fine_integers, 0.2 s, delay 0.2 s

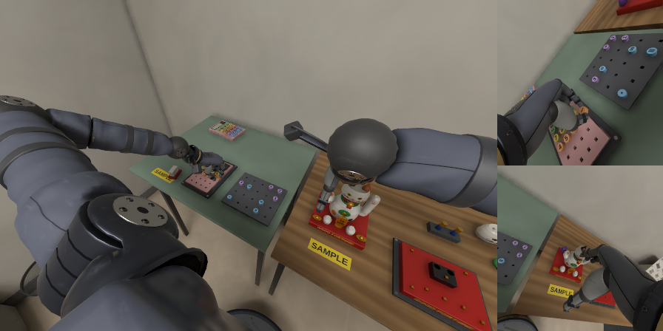R 433 85 270, 0 0 -100, 100 0 0, 96, tips 15 -12 123, 21 106 124, 4 106 125, -13 107 122, -28 104 102. L 391 485 61, 3 0 -100, -97 22 -3, 5, tips 15 -33 124, 15 -61 125, 6 -45 62, -10 -42 56, -22 -42 51. Base. Camera 111 56 601, 53 49 -69, 67 -74 0
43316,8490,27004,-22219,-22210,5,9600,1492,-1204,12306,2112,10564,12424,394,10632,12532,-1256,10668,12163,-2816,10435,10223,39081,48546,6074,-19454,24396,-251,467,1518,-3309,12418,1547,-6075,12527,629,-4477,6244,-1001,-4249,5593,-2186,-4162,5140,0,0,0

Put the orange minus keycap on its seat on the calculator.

43276,8477,27036,-22218,-22210,3,9600,1492,-1200,12307,2113,10562,12425,393,10631,12533,-1256,10666,12164,-2816,10434,10224,39066,51333,5690,-16171,26760,-315,0,1605,-4708,11938,1769,-4741,12031,621,-4426,6308,-1051,-4207,5638,-2123,-4082,5206,1,1,-3
